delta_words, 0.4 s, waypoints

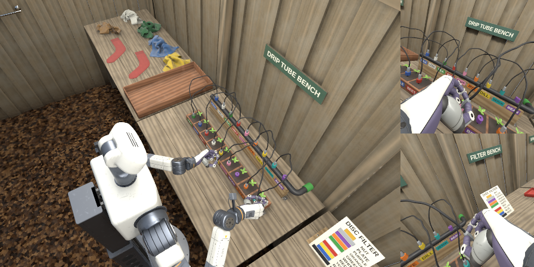R 250 1107 475, 32 52 79, 94 -12 -31, 1, tips 17 35 105, 19 57 108, 6 46 62, -10 43 56, -22 42 51. L 87 1192 713, 87 46 -17, -29 20 -94, 1, tips 18 -35 106, 18 -56 108, 7 -45 62, -11 -43 55, -23 -42 51. Base. Camera 2204, -1 80 60, 100 1 0

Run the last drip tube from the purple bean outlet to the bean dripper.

R right 52 up 78 away 28 tipaway 5 cw 5 tipleft 4 close 1t504523485i506477481m500500500r500500500l501499501 L right 28 down 11 near 15 tipnear 5 ccw 2 tipright 4 close 1t501488494i503513492m500500499r501501501l501500499 B500500500
